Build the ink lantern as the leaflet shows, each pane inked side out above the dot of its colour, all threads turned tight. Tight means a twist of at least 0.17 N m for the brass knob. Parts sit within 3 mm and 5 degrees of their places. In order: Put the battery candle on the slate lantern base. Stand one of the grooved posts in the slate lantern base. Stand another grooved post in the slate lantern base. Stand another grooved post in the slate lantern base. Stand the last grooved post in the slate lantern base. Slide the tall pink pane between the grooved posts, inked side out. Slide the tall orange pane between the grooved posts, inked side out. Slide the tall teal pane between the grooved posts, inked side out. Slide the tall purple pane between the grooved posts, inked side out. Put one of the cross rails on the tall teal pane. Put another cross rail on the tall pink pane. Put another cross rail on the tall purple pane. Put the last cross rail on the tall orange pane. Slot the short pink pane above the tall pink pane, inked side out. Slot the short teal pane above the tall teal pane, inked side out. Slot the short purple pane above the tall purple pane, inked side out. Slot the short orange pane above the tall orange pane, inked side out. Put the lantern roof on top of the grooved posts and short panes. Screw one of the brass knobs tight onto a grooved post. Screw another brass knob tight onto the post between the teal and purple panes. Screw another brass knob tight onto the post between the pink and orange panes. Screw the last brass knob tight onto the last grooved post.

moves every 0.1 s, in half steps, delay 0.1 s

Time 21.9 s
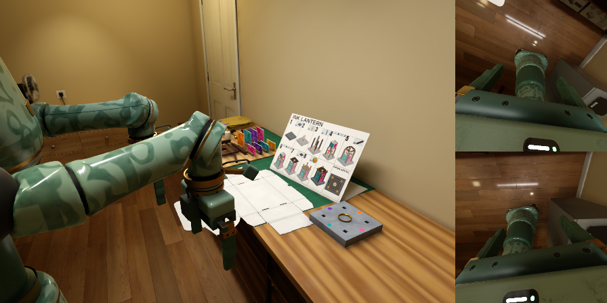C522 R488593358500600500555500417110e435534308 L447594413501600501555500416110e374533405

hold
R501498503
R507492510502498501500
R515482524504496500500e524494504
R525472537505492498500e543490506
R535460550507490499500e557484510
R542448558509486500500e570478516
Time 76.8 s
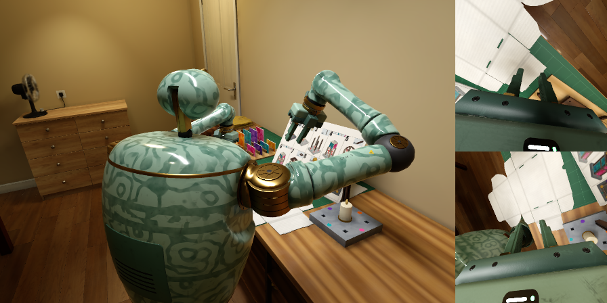C522 R544587484456585528585529544034e596574411 L494637565501600501426500567032e433601529

R393466514553432504500
R399468514553438504500
R407470513550444505500
R429476508538458504500
R455484504525472502500
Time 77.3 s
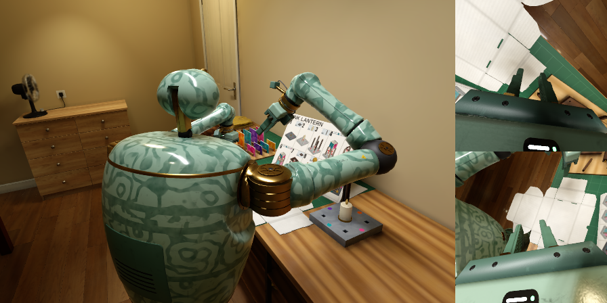C522 R522580487440573534554505584034e593582424 L494637565501600501426500567032e433601529

R478492501513486501500
hold
hold
hold
B500503499
B498511498
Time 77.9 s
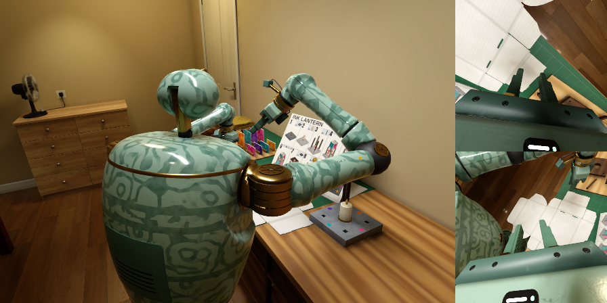C522 R519579487438571534549500587034e592583426 L494637565501600501426500567032e433601529

B497521496
B495531493
B494540491
B493547490
B493552489
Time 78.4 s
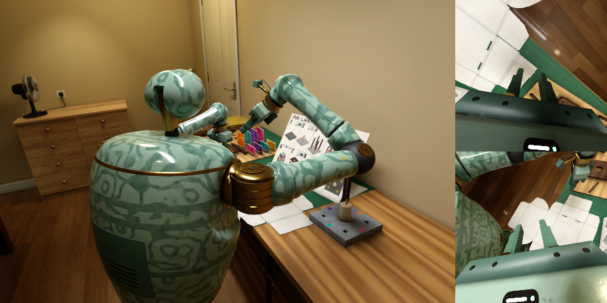C522 R505579492439571536551500586034e576583428 L481637570501600501428500569032e419601536

B492555489
B492556489
R498498499 B492553489
B493549490
B494544491
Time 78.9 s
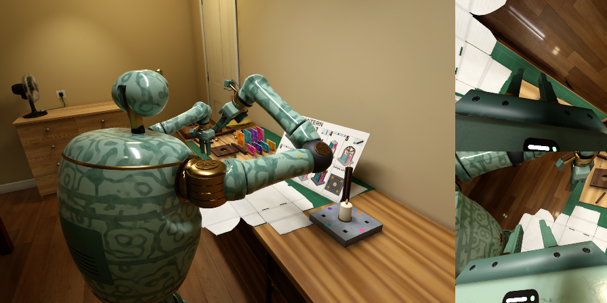C522 R481579501441571538554500584034e550583434 L461637580501600501431500572032e398601548

B495535493
B496526495
B498514497
B500506498
B502503499
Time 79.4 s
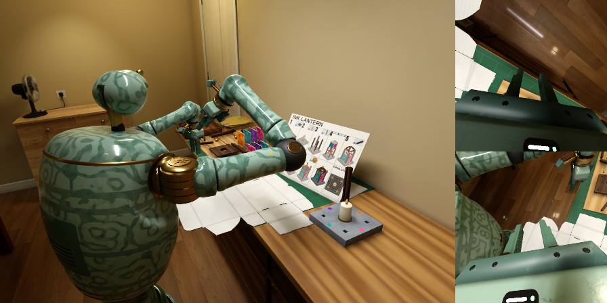C522 R472579505441571539556500583034e540583437 L453637584501600501432500573032e389601554

B504506499
B506510498
B508513497
B510516496
B512519495
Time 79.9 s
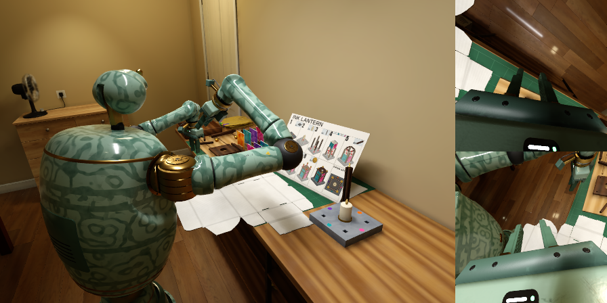C522 R470579510441571540556500583034e537583442 L452637589501600501433500574032e388601560

B515523494
B517526493
B518528493
B519531492
B520532492
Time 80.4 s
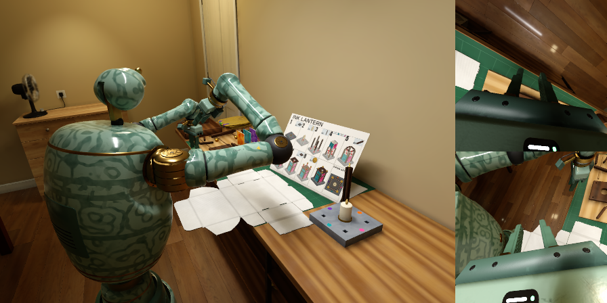C522 R466579524442571541559500581034e531583454 L449637604501600501435500576032e385601576

B521534491
B522536491
B523537491
B523537491
B523537491
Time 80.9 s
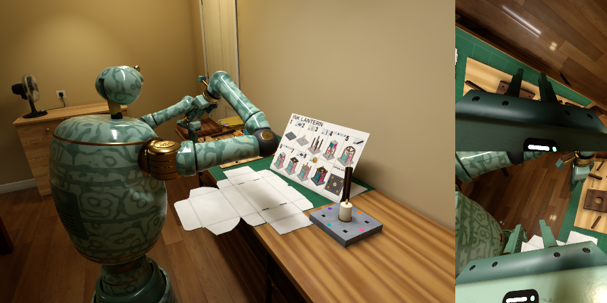C522 R461579541444571543561500579034e523583470 L446637621501600501437500578032e381601597

B523537491
B523536491
B522536491
B522535491
B521533491
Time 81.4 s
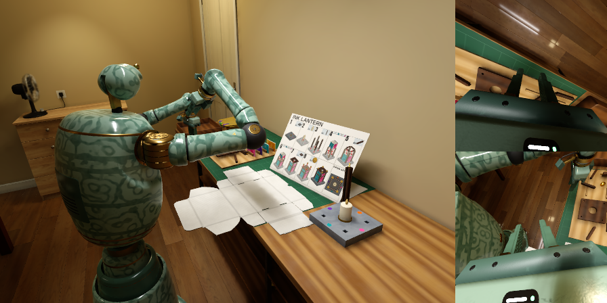C522 R455579560445571545564500577034e515583487 L444637640501600501440500580032e377601618

B519531492
B518529493
B517527493
B515525494
B513521495
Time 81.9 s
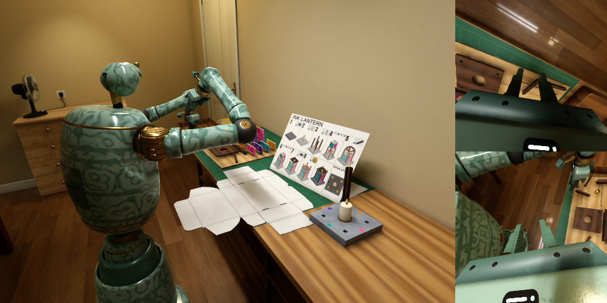C522 R452579575447571546566500575034e510583500 L442637656501600501442500581032e375601635

B511518496
B509514496
B507511497
B505508498
hold
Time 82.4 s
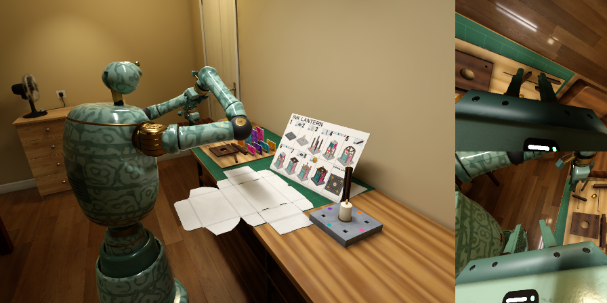C522 R450579583447571547567500574034e507583507 L442637664501600501443500582032e375601643

hold
B502500500
B504501499
B506502499
B507502499
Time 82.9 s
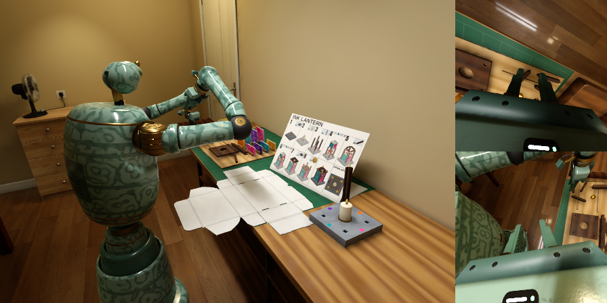C522 R450579585447571547567500574034e508583508 L443637666501600501443500582032e375601645

B509502498
B511502497
B513503497
B515503497
B516503496
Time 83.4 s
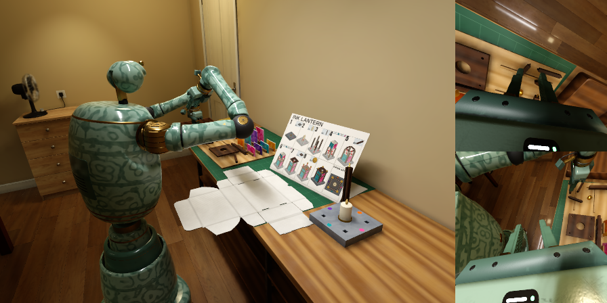C522 R454579590448571548568500573034e511583512 L447637671501600501444500583032e380601650

B517504496
B519505496
B520505496
B521504496
B522504495
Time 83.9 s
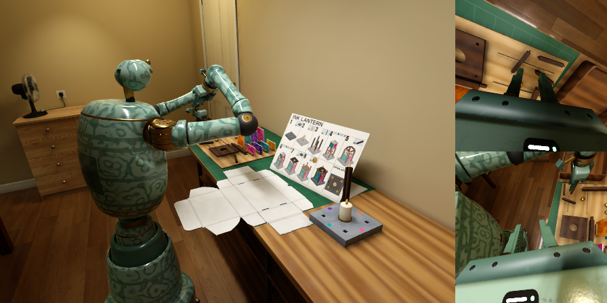C522 R460579597448571548569500573034e516583519 L454637678501600501445500584032e387601659

B522505495
B522505495
B523505495
B524506495
B524506495
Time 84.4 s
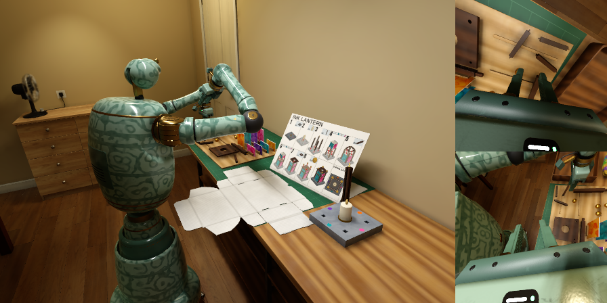C522 R468579606449571550570500571034e522583527 L464637688501600501447500585032e396601670

B523505495
B523505495
B523505495
B522505495
B521505495
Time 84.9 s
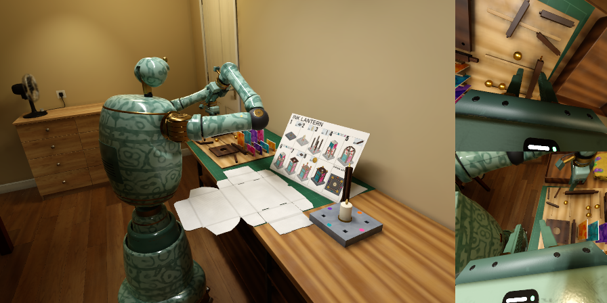C522 R476579615450571550571500570034e529583535 L473637696501600501448500586032e405601680

B520504495
B519504496
B518504496
B517504496
B515503497
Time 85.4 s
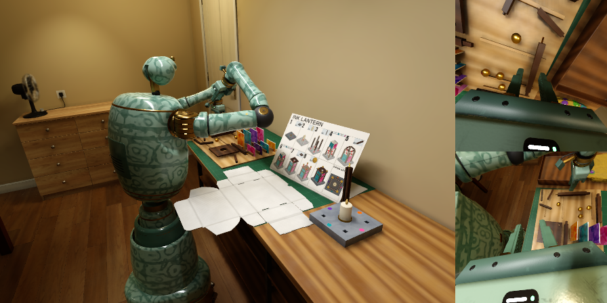C522 R483579623451571551573500569034e534583542 L481637704501600501450500586032e413601688

B513503497
B512503497
B510502498
B508502499
B506502499
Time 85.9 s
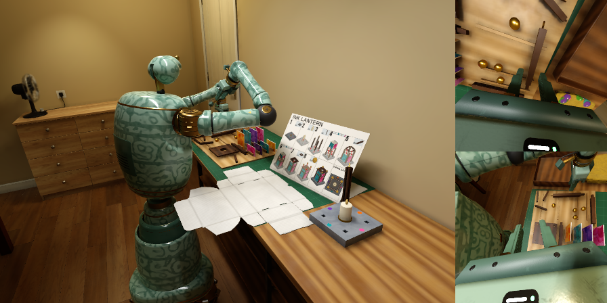C522 R487579627452571552573500568034e537583545 L486637709501600501450500587032e417601693

B505501499
hold
hold
hold
hold
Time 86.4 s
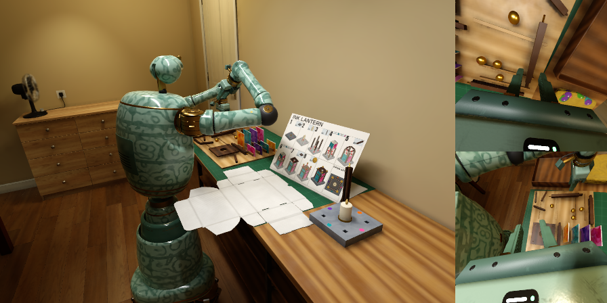C522 R488579628452571552573500568034e538583546 L487637709501600501451500587032e418601694

hold
hold
L492532499
L483562499
L482564501498502499500
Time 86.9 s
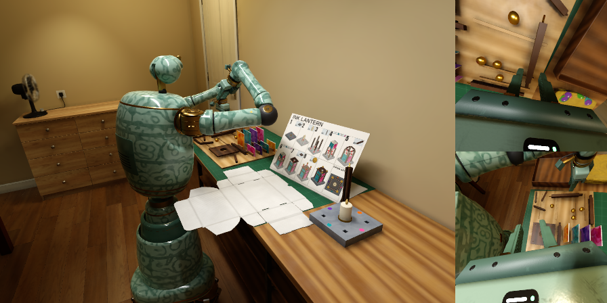C522 R488579628452571552573500568034e538583546 L486642709501600501451500587032e416606694

L488544501
L495524498
hold
hold
hold
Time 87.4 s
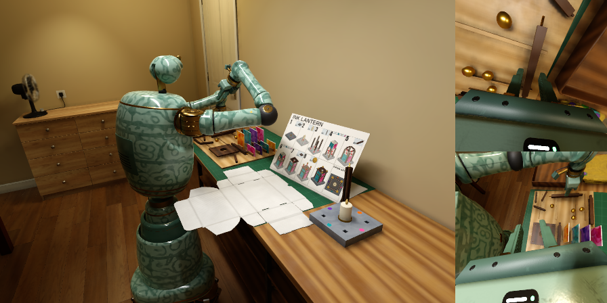C522 R488579628452571552573500568034e538583546 L484650709501600500451501587032e414610694

L500512500
L500528500502500501500
L500536500
L501532498
L498524499
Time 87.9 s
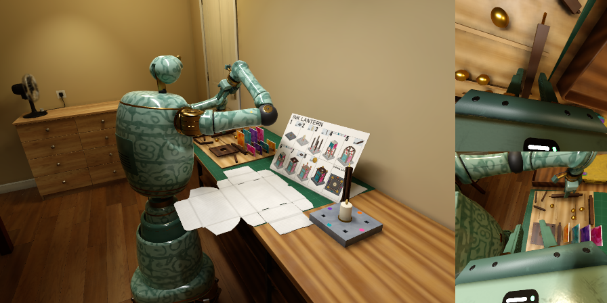C522 R488579628452571552573500568034e538583546 L484657710501600501451500587032e414613692

L498516499
hold
L500500500
hold
L498500499500500500468
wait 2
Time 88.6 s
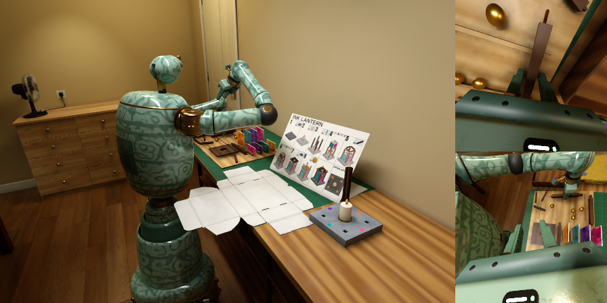C522 R488579628452571552573500568034e538583546 L484659710501600501451500587019e414615692

hold
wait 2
L496472485495488498500
L493446466489474495500
L488432444482456492500
L485432425476440489500
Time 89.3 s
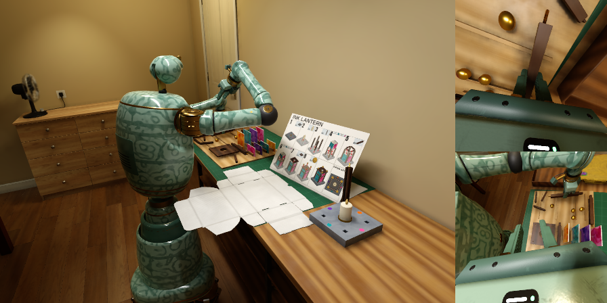C522 R488579628452571552573500568034e538583546 L483652705504600496441505580017e410612695

L484428414470430489500
L482428409465428491500
L481428406460428496500
L481428406457428498500
L481428406455430502500
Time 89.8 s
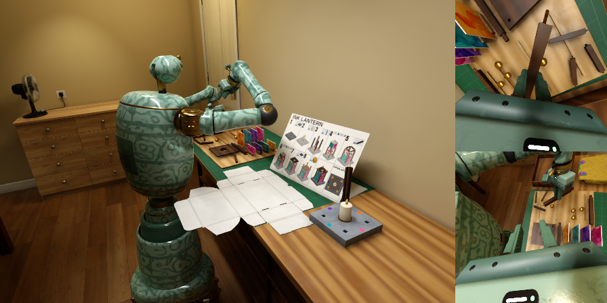C522 R488579628452571552573500568034e538583546 L479632680524593473406529517017e398605702

L481426406455430504500
L481424406451434507500
R497500501 L480424408448436510500
R493510510 L480428412447442511500e478488505
R491520520 L483434420451448511500e483492503
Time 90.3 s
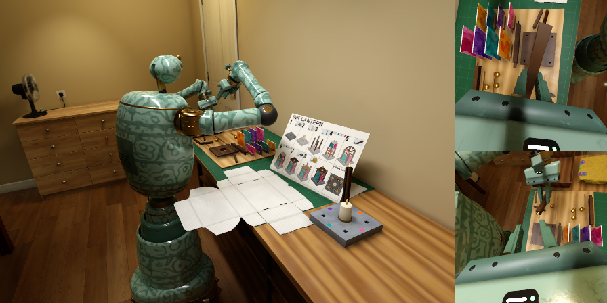C522 R487579628452571552573500568034e538584547 L474614658539581456412518456017e390600705

R489520519 L487452440464460508500
R490514513 L492466459475474506500
R493508506 L496482479486488502500
hold
hold
